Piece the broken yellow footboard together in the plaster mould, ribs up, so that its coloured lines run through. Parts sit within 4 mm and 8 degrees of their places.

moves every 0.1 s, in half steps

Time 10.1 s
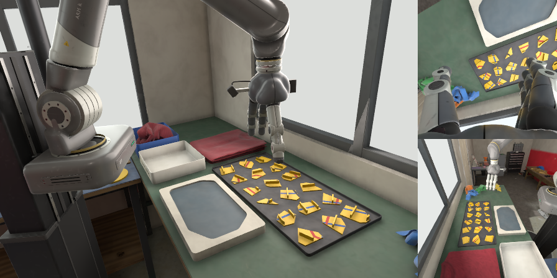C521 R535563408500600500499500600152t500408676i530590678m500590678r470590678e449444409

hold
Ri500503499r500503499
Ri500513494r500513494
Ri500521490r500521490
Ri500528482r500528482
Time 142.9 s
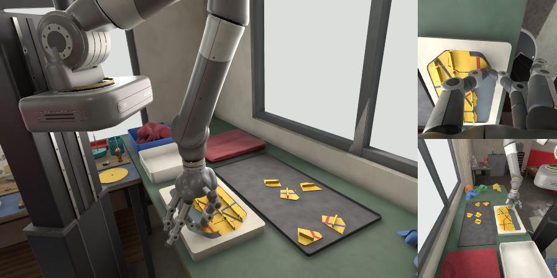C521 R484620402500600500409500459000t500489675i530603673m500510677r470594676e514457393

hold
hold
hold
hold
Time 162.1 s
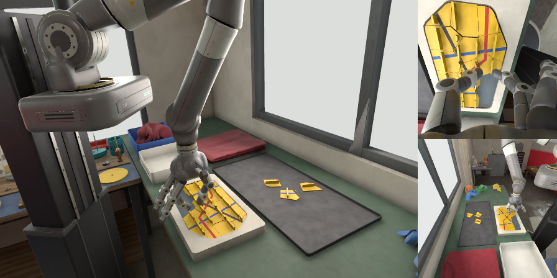C521 R479617423500600500410500456018t500478675i530614666m500520678r470614666e514455409

R608488538500470500500i500509493r500509493
R622498544500466500500
R624500544500462500500
R622500544500460500500i500501499
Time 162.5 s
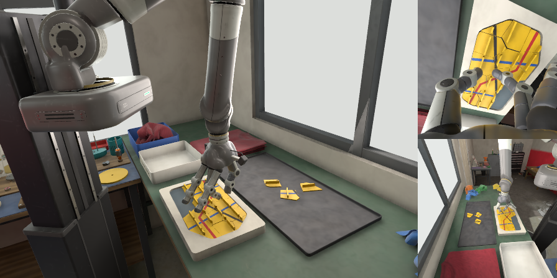C521 R502614431500600500423500436020t500478676i530624657m500520678r470625657e509446426

R624500544500462500500
R622500544500462500500
R622500542500460498500e500526540
R620500540500460498500i500502498e507532524
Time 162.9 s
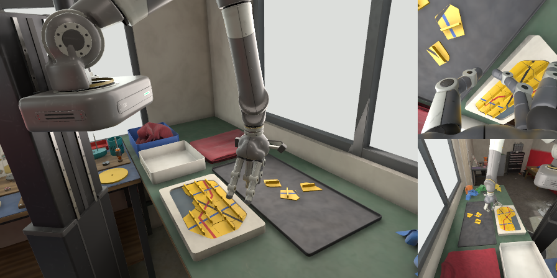C521 R530614441499600500446500416020t500477676i530623658m500520678r470624657e507450439

R622500540500462498500e513540515
R622500542500462498500e518548509
R622500542500462498500e522554503
R620502542500462498500e524564499
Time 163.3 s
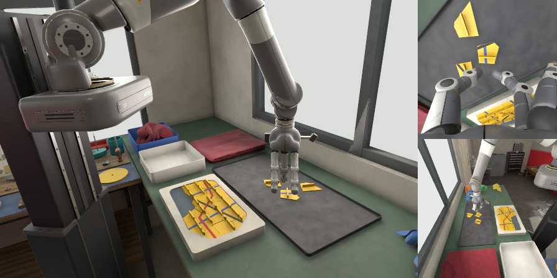C521 R561614452499600500478500402020t500477676i530623659m500520678r470624657e510461442

R614506538500464498500
R594516531502470498500
R567528525502476498500
R537526514502484498500
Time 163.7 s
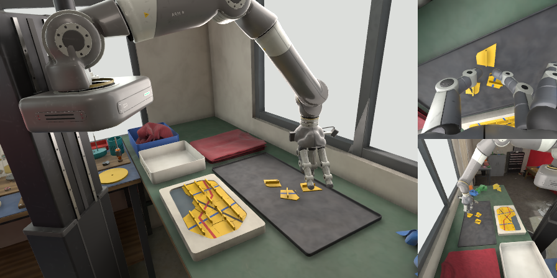C521 R581618459499600499502499400020t500477676i530623659m500520678r470624657e515478441

R512518505
R502508500
hold
hold
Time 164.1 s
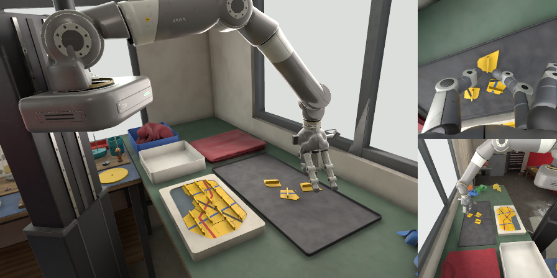C521 R583620459500600500505500400020t500477676i530623659m500520678r470624657e516481441

hold
hold
R500520500t500505500i500502498m500495500
R500538498
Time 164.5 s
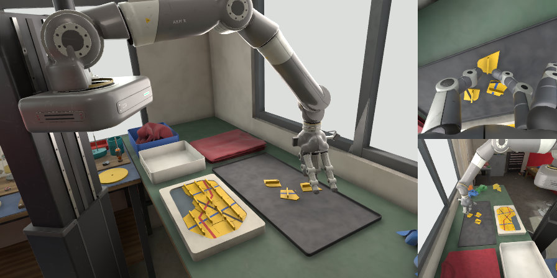C521 R583623459500600500505500400016t500479676i530623659m500519678r470624657e516483441

R500540496t500505500
R502530498t500505500m500495500
R498520500t500505500m500495500
R500510500t500505500m500495500
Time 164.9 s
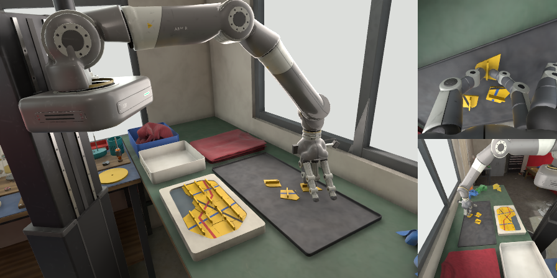C521 R583629459500600500505500400005t500485676i530622659m500513678r470624657e517489441

R498506500t500505500m500495500
Rt500505500m500495500
Rt500501500m500499500
Rt500505497i500501499m500490495r500499501
Rt500511494i500497502m500481490r500495504
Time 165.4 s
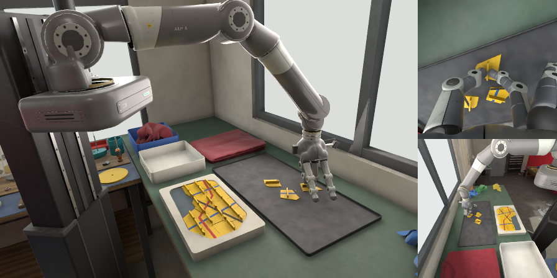C521 R583629459500600500505500400000t500487676i530622660m500511678r470624657e517489441

R498502498t500515492i500493505m500475487r500491508
R500490500i500492506m500477488
R498474500i500494504r500492506
R488450497500504500500i500498502r500492506
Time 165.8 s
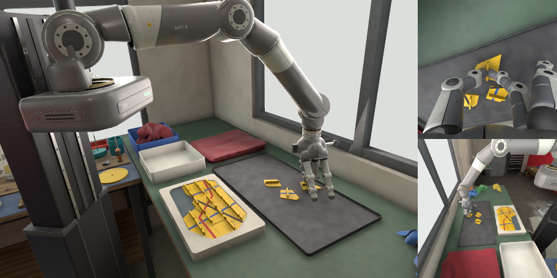C521 R583628459500600500505500400000t500489675i530610669m500510677r470617664e516487441

R472434493500512500500r500492506
R441442487500520500500i500502499r500492505
R411460481500524502500r500496503
R393478476498528502500
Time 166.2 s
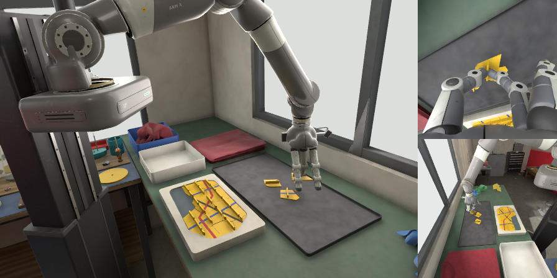C521 R571615456501600501491501400000t500489675i530609670m500510677r470606671e512467442

R386492474498534502500r500498501
R382500474500536502500r500501500
R382500474500534502500
R384500474498534502500
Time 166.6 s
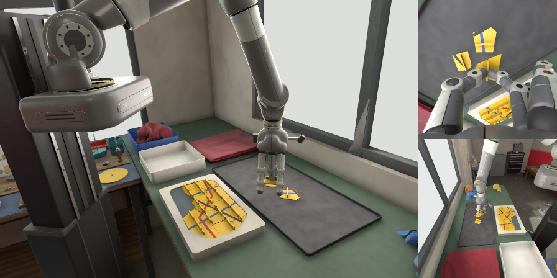C521 R545614450500600501465501406000t500489675i530607671m500510677r470604673e507454444

R384500474498534502500
R384500474500534500500
R384500474500536500500
R384500474500536502500
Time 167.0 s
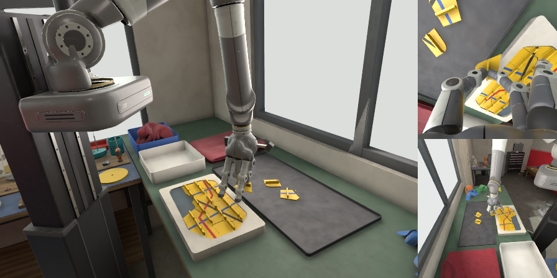C521 R522614445501600500444501417000t500489675i530607671m500510677r470606671e504447441

R382500474500534504500
R384500474500534502500e516502459
R384500474500534500500
R382502474500534502500
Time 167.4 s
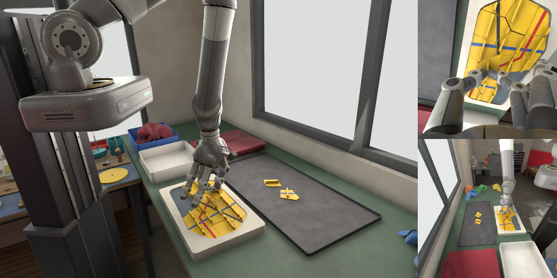C521 R493614439501600500421500438000t500489675i530607671m500510677r470607671e508448432

R386504474500534502500
R407516479500528502500e536562458
R429526486500522502500e536576458
R460524494500514500500e528564460
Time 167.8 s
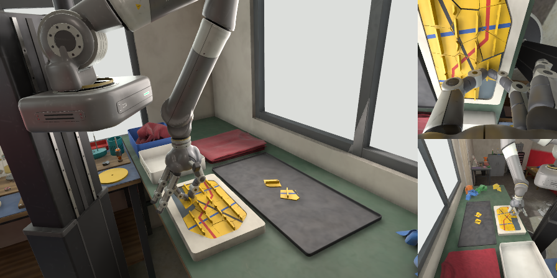C521 R472617434500600500410500457000t500489675i530607671m500510677r470607671e516461421

R486516495e516536469
R498510498e507516486
R500504500e502504496
hold
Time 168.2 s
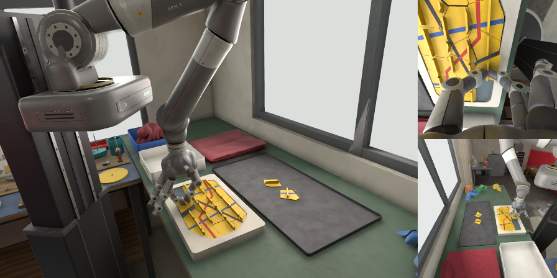C521 R470620434500600500409500459000t500489675i530607671m500510677r470607671e518466417

hold
hold
hold
hold
R502510500500502500500
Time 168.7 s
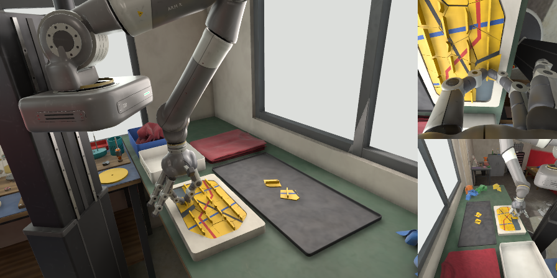C521 R470620434500600500409500459000t500489675i530607671m500510677r470607671e518466417

R504520500
R504522500
R500518500
R500510498
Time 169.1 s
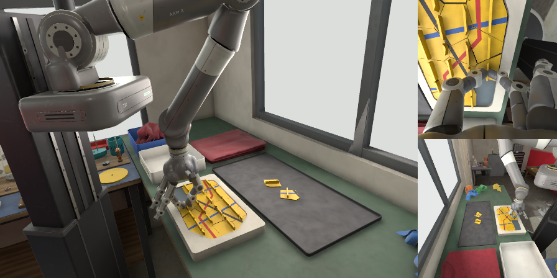C521 R471624434500600500408500460000t500489675i530607671m500510677r470607671e519471417

R500504496
R500502498
hold
hold
Rt500511496i500501500m500483492r500501499
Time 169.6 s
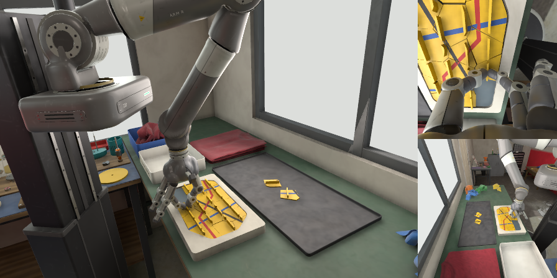C521 R471625434500600500408500460000t500489675i530607671m500510677r470607671e519471416

R500498500t500504499m500494498r500501500
R500496500t500499500m500501500
Rt500498500i500501500m500502500r500501499
R500498500t500497499i500498502m500503499
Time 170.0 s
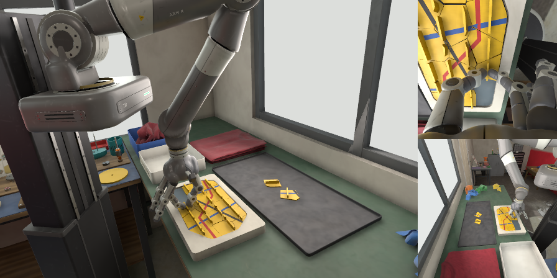C521 R471624434500600500408500460001t500487675i530607671m500511678r470606671e519471416

R500496500t500496499m500504499r500499501
R500486500t500491500i500508494m500508500r500509494
R500476498t500492501i500508494r500513491
R500468498i500516488r500509493
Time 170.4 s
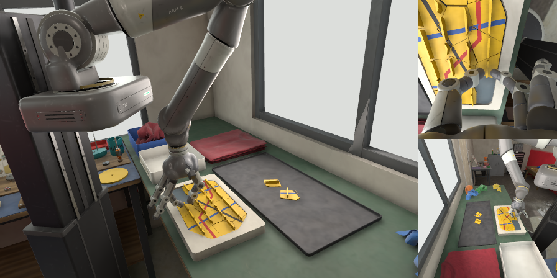C521 R471621434500600500408500460014t500480675i530608670m500518678r470613667e518467416

R500464500i500513490r500506495
R500478500i500510492r500505496
R500494500i500505496r500507494
Ri500505496r500506495
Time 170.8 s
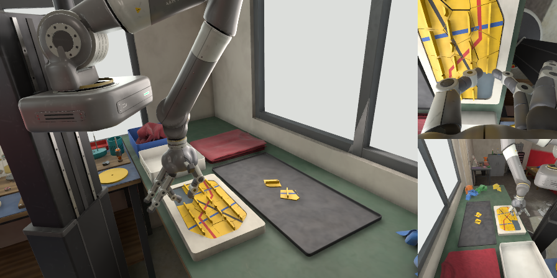C521 R471616434500600500408500460019t500478676i530618663m500520678r470616665e517462416

Rr500505496
Ri500505496r500505496 B499500500
Ri500504496 B491500500
Rr500505496 B480500501
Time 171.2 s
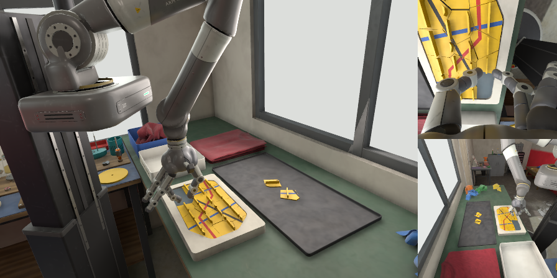C521 R470617434499600500408499460019t500478676i530623659m500520678r470621660e515462416

B473500502
B478500503
Rr500502498
hold
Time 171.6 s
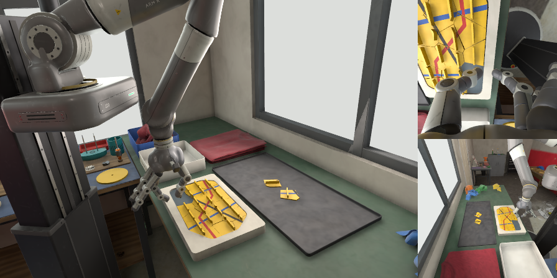C521 R460616436500600500409500460019t500478676i530624657m500520678r470623659e507462418

Rr500503497
hold
hold
hold
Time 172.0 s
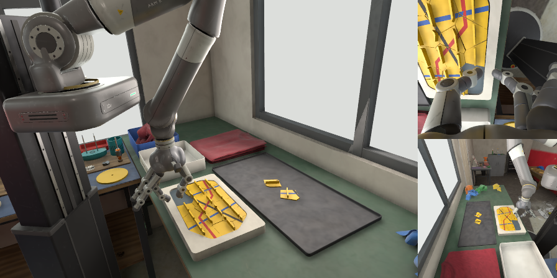C521 R461616436500600500408500460019t500478676i530624657m500520678r470622659e507462418

hold
hold
hold
hold
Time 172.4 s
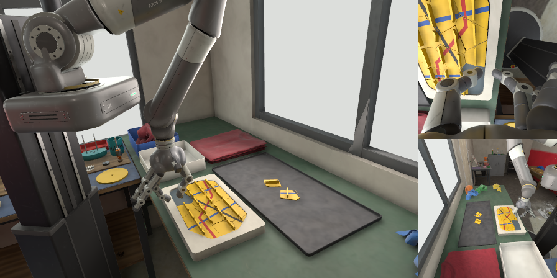C521 R461616436500600500408500460019t500478676i530624657m500520678r470622659e507462418

R510492503
R522484507
R540486508500504500500
R560496505500508500500
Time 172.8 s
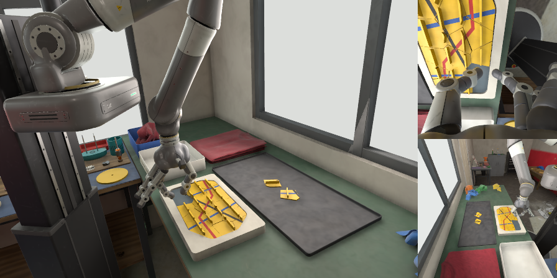C521 R466614437500600500408500461019t500478676i530624657m500520678r470622659e505456419

R593500509500514500500
R615500512500518500500
R623500518500522500500
R623500518500524500500
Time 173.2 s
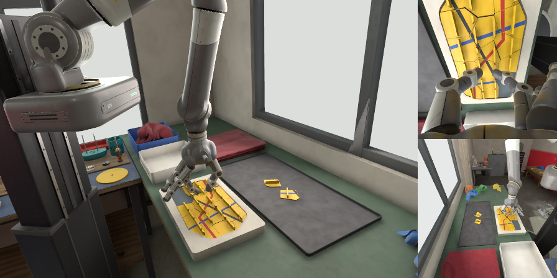C521 R489614439500600500403500474019t500478676i530625657m500520678r470622659e500448425

R623500518500524500500
R623500518500524500500e464508622
R623498520500522498500e468528614
R623498520498522498500e477540591
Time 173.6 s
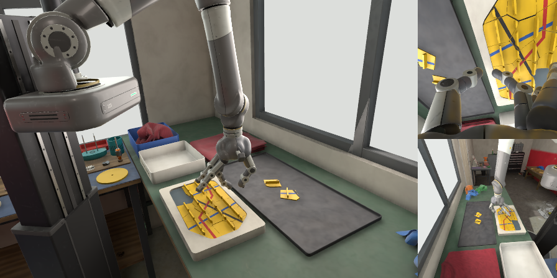C521 R517614443499600501400499492019t500478676i530625657m500520678r470622659e493449449

R623500518498524498500
R623502516500524498500
R621504516500524498500
R617508516500522498500
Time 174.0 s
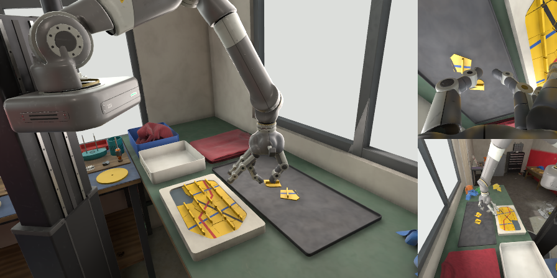C521 R541614447499600500400499508019t500478676i530625657m500520678r470622659e493463461

R595520513500518498500
R566530507500514498500e511570511
R534526502500510498500e505552512
R510516501e502522504
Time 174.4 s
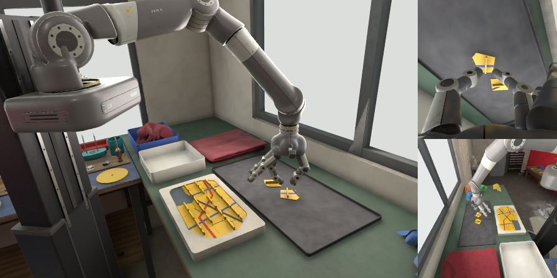C521 R560619449499600499402499522019t500478676i530625657m500520678r470622659e495478464

R502506500e504506498
R500502498502500498500e502500498
Re500498500
hold
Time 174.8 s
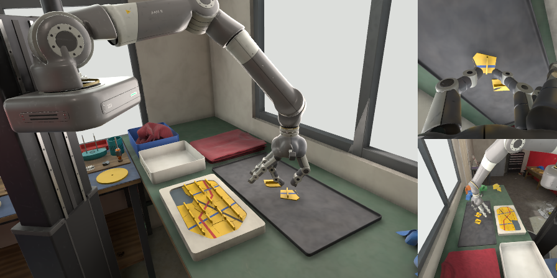C521 R561620449500600500403500523019t500478676i530625657m500520678r470622659e495479464

hold
hold
R500520500t500505500m500496500r500502498
R500538500
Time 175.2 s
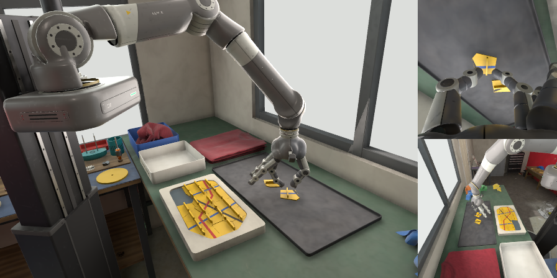C521 R561623450500600500403500523016t500479676i530625657m500519678r470622659e495480464

R500540500m500496500
R500532500t500505500m500496500r500503497
R500520500t500505500m500496500
R498512500m500496500
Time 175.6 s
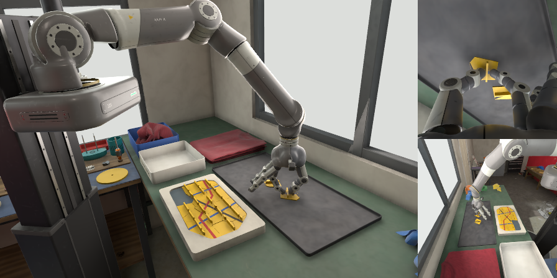C521 R561629449500600500403500523007t500484676i530625657m500515678r470621660e497486463

Rt500504500m500495500
Rt500504500m500496500
Rt500501500m500495500
Rt500503499i500499501m500495498r500503497
Rt500509496i500494505m500485493r500500499
R498502500t500516492i500493506m500476487r500496503
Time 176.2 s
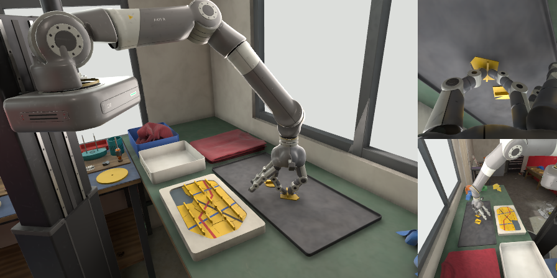C521 R561629450500600500403500523000t500488676i530623658m500510678r470620661e497486463

R498492500t500517492i500492506m500475486r500494505
R498476500t500517492i500492506m500475487r500494504
R490450499500496500500i500492506r500496503
R470434498500492500500i500492505r500496502
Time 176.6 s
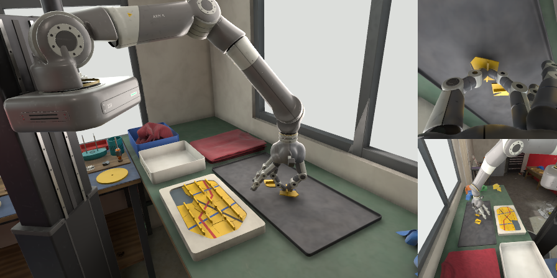C521 R560624450500600500402500521000t500489675i530614665m500510677r470611668e496481464

R432440497500486500500i500492505r500494504
R396458497500482502500i500492505r500496503
R378478494498478502500i500492505r500494503
R372494495498476502500i500492505r500497502e483430481
